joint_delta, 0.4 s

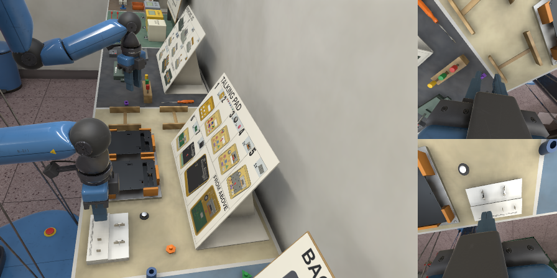R joints 17 -11 117 0 -106 -16, 352 -297 61, 0 0 -100, -1 -100 0, 0. L joints 8 3 110 0 -112 -53, 448 264 106, 3 1 -100, -72 -70 -3, 28. Torso joints 731. Base. Camera 420 -825 667, 25 77 -58, 97 -22 12

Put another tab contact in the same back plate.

R352545474500480648500 B500500500
